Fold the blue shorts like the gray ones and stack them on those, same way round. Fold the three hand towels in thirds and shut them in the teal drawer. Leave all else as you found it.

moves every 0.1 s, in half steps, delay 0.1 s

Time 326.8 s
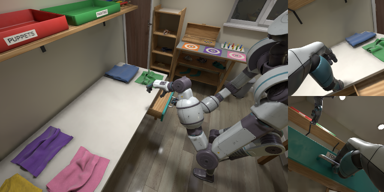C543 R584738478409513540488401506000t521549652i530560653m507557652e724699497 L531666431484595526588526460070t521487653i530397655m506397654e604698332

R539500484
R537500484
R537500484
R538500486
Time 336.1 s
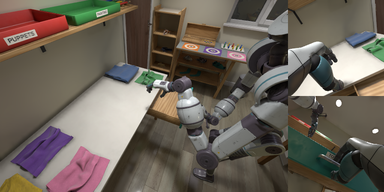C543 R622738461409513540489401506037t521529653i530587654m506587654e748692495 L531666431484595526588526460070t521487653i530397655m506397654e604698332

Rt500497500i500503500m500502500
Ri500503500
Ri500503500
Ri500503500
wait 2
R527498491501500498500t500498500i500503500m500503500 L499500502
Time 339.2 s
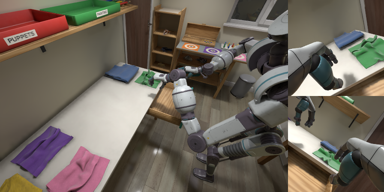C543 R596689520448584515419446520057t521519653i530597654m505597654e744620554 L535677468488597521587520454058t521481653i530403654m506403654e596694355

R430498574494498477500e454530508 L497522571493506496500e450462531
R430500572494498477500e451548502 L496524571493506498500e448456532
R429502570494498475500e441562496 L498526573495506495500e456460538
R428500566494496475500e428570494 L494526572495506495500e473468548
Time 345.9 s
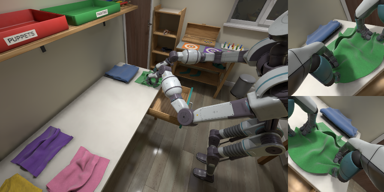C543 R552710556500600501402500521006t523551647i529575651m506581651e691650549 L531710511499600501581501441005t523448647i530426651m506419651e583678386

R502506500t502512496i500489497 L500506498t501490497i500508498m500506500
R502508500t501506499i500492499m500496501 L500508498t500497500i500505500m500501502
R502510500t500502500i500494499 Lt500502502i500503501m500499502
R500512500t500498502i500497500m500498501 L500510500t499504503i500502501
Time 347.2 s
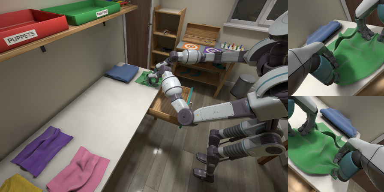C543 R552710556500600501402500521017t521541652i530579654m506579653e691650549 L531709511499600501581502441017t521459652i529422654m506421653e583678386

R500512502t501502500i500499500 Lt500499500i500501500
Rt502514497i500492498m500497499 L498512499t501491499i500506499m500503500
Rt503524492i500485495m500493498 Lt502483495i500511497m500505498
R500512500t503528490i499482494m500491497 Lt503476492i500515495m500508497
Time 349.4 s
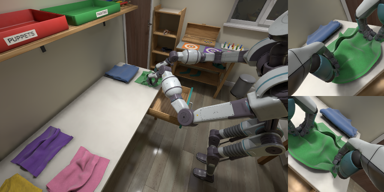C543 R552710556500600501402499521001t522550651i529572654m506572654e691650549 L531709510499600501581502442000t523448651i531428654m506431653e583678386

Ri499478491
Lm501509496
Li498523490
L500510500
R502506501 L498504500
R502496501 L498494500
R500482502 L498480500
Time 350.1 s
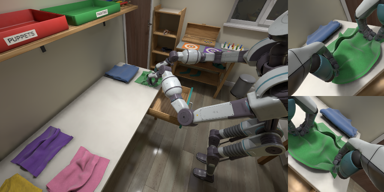C543 R552710556500600501402500521001t522550651i529572654m506571654e691650550 L531709511499600501581502441000t521448651i528428654m507432652e583678386

R500466500t504531486 L500466500
R500458500 L500458500
R502460500m500489495 L501458498
R500462500i500477491 L500460498
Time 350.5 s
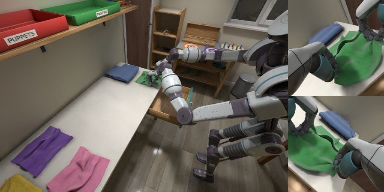C543 R552703556500600501402500521001t522550651i529572654m506571654e691648551 L531702510499600501581502441000t521448651i528428654m507432652e582677387

R500462502 L500462500
R500460502501500504500t504531485i501477490 L502462500500500502500
R502460501502500508500t505532485i502477490 L503462497503500505500e490492494
R504462499501502510500m501489495 L503462495506498509500e491496488
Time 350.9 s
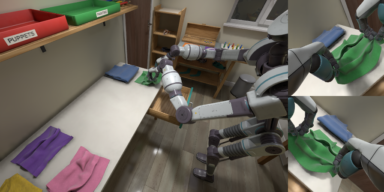C543 R552693556497600501402497521001t522550652i529572654m506571654e693645552 L531692510497600502581504442000t521448651i528428654m507432652e580674387

R504462501501502512500 L503460497507498511500
R504462501501502512500 L503464495507498511500
R505462503503502512500 L501462496506498509500
R504462501502502514500 L500462494506498509500
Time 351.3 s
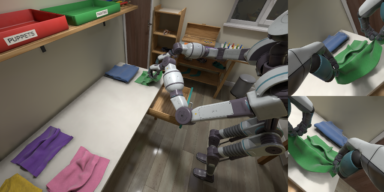C543 R552685556489599503403489522001t522550652i528572654m506571654e697643554 L531684509490599507581513443000t521448651i528428654m507432652e579674385

R505462503502502514500 L502464493506498509500
R504470501502502510500e520486505 L503472495504498509500
R502482500501500506500 L503480497504498507500
R500490502501500504500 L500490500
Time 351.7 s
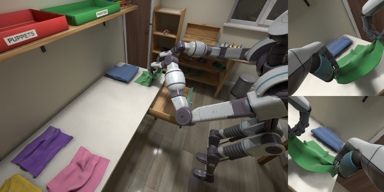C543 R553678557481598505405481523001t521550652i528572654m506571654e701640555 L531677509483598511581520445000t521448651i528427654m507432653e579674383

hold
hold
hold
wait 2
R500486500501500506500 L500486498503500503500
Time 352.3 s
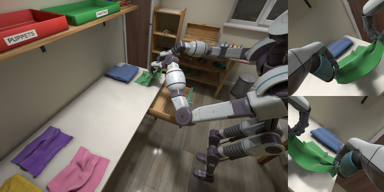C543 R553678557481598505405480523001t521550652i528572654m506571654e702640555 L531677509483598511581520445000t521448651i528427654m507432653e579674383

R498472500503500512500 L498470499506500509500
R498452500504502516500 L497452497508500515500
R496442499503500520500 L497444497510500516500e487494489
R496436499505500521500 L495438495513500517500e484492486
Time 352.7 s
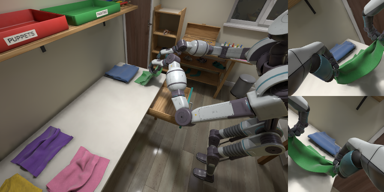C543 R551669557471595507407470523001t521550651i528572654m506571654e705639555 L530668509475595517579530447000t521448651i528427654m507432653e577674382

R495440497505500521500 L490440492513500517500
R493440496505500521500 L490438492513500517500
R493440496504500522500 L490438492511500518500t505470486
R493440496504502522500 L492440492511500520500
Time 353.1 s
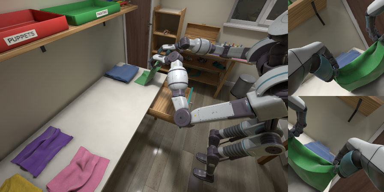C543 R550657556458590510412457521001t521551651i528572655m506572654e708639556 L528657508465590524575543449000t521448651i528427654m507431653e575673380

R493440496505502521500 L491440490513498519500e488492485
R490442494505500521500 L489444488513498517500
R488440493506500523500 L487440489513500517500
R488442493505500521500e499510496 L487442489511500518500i501525489m500509496
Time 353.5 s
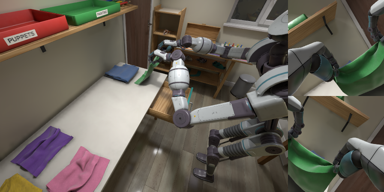C543 R547643555443581514421442520001t521551651i528572655m506572655e709640555 L525642506452582532568558455000t521447651i528427654m507431653e572671376

R487440489505500519500 L486440487511500518500
R486436487505500519500 L484438486510500516500
R485440483505500519500i501476490m500487494 L483438484512500515500i505525490e485488483
R483440482505500521500 L483440482513500517500e484488479
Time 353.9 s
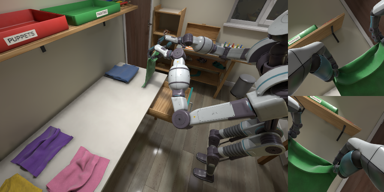C543 R544631553434574516429432518001t521551651i528572654m506572655e708642554 L522630503444574537561567459000t520448651i524427654m506431653e571670374

R482444478505500521500 L482444478511500518500
R481448476505502519500 L481448476511500518500t504470485
R481448474505502519500t505531485 L481450474512500515500
R480454472505500519500 L480456470510500516500
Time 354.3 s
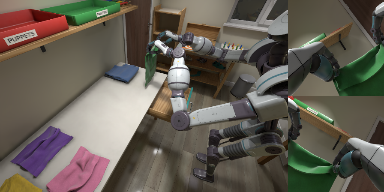C543 R540619549425563519439422516000t521551651i528572655m505572655e703648551 L518618499435563543552578465000t522447651i530428655m506432653e568667370

R482460470504500517500 L479460468510500514500e489494466
R480464462503500514500 L478464462507500513500
R476466455503500512500 L476466455507500511500
R473468449503500512500 L475470449506500509500
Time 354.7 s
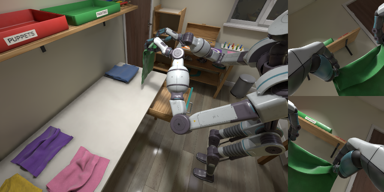C543 R535609541418553520448415513000t521551651i528571655m505572655e692657545 L513608491429553547544585470000t522447651i530428655m506432653e565666361

R474474447503500512500 L472474445506500509500
R478480454502502510500e456530472 L476480455506500507500e494498454
R485488467502502508500e470522479 L485488467503500505500
R494492483e484512487 L494492483503500503500
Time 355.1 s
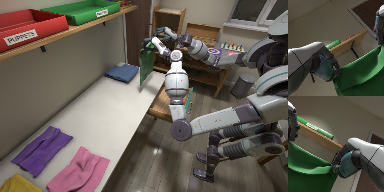C543 R530604531415547522454412512000t521551651i528571654m505572655e683663540 L508604481427548549540588473000t522447651i530428655m506432653e564666352

Re495506495
L500500502
hold
hold
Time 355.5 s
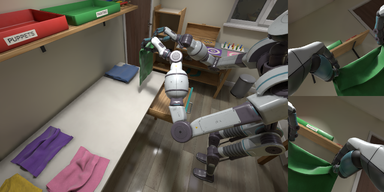C543 R530604531414547522455412511000t521551651i528571654m505572655e682664539 L508603481427547549539588474000t522447651i530428655m506432653e564666352

hold
hold
hold
hold
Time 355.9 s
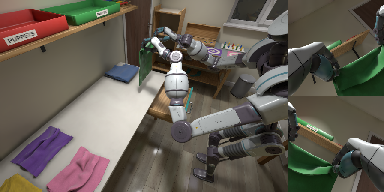C543 R530604531414547522455412511000t521551651i528571654m505572655e682664539 L508603481427547549539588474000t522447651i530428655m506432653e564666352

hold
hold
hold
hold
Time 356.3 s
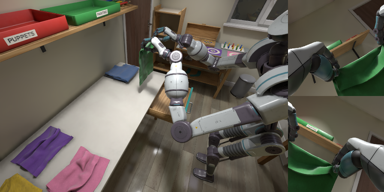C543 R530604531414547522455412511000t521551651i528571654m505572655e682664539 L508603481427547549539588474000t522447651i530428655m506432653e564666352

hold
Ri501477490
hold
hold
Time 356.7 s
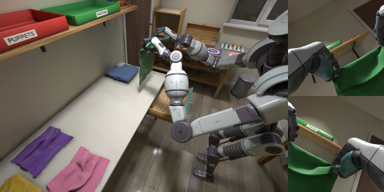C543 R530604531414547522455412511000t521551651i528570654m505572655e682664539 L508603481427547549539588474000t522447651i530428655m506432653e564666352

hold
hold
hold
Rt505532485
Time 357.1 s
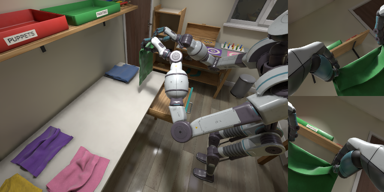C543 R530604531414547522455412511000t521551651i528569654m505572655e682664539 L508603481427547549539588474000t522447651i530428655m506432653e564666352

hold
hold
Rm501487494
hold
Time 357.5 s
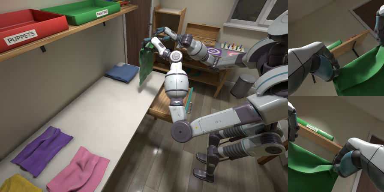C543 R530604531414547522455412511000t521554651i528566653m505571655e682664539 L508603481427547549539588474000t522447651i530428655m506432653e564666352

hold
Rm502487494
hold
hold
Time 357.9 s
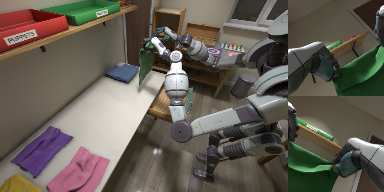C543 R530604531414547522455412511000t521554651i528566653m505571655e682664539 L508603481427547549539588474000t522447651i530428655m506432653e564666352

hold
hold
hold
hold
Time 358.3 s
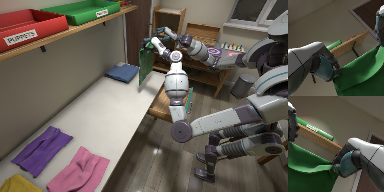C543 R530604531414547522455412511000t521554651i528566653m505571655e682664539 L508603481427547549539588474000t522447651i530428655m506432653e564666352

hold
hold
B500502500
B500505500
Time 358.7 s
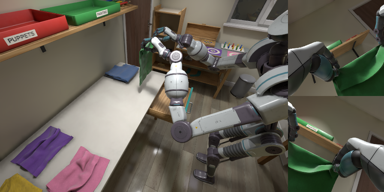C543 R530604531414547522455412511000t521554651i528566653m505571655e682664539 L508603481427547549539588474000t522447651i530428655m506432653e564666352

B500509500
B500512500
B500516500
B500520501
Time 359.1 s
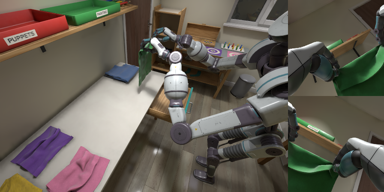C543 R528604526414547522455412512000t521554651i528566653m505571655e680664535 L506603476427547549539588474000t522447651i530428655m506432653e562666347

B501523501
B501525501
B501528500
B500531500
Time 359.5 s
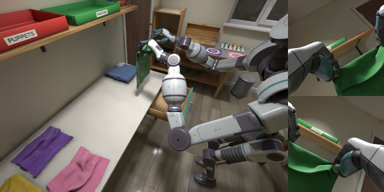C543 R523604517414547522455412511000t521554651i528566653m505571655e675664526 L501604467427547549539588474000t522447651i530428655m506432653e558666338

B500534501
B500536501
B501537501
B501538501
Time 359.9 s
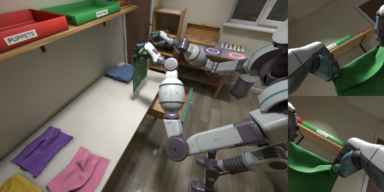C543 R517604505414547521455411511000t521554651i528566653m505571655e671664516 L496603455426547549539588474000t522447651i530428655m506432653e553666328

B501539501
B501540501
B501541501
B500541501
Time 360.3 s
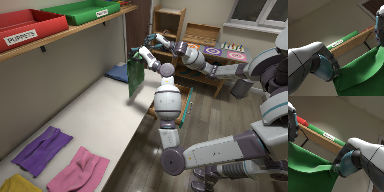C543 R509604487414547521455411511000t521554651i528566653m505571655e661664497 L487603437426547549539588474000t522447651i530428655m506432653e545666309

B500541500
B501540500
B501539501
B500537501
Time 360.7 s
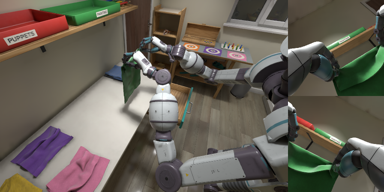C543 R502604472414547521455411511000t521554651i528566653m505571655e654664482 L480603422426547549539588474000t522447651i530428655m506432653e538666293

B500536501
B501534501
B501532501
B500529501
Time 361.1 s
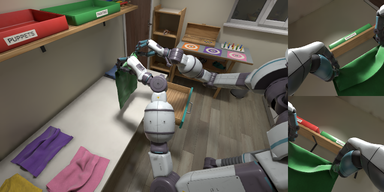C543 R496604459414547521455411511000t521554651i528566653m505571655e649664472 L474603409426547548539588475000t522447651i530428655m506432653e533666283

B500526500
B501523500
B501520500
B500517501
